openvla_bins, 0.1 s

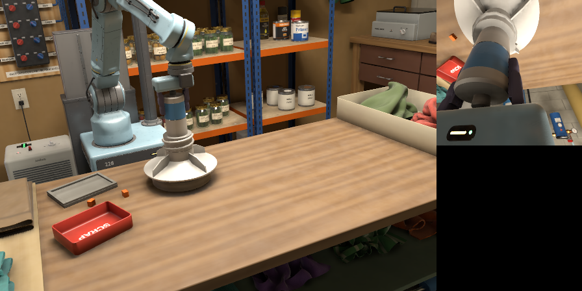R -93 -108 1130, 7 93 36, 91 -21 37, 57. Base. Camera 521, -6 -93 -37

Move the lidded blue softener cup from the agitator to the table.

128 126 127 128 128 128 163 128 128 128
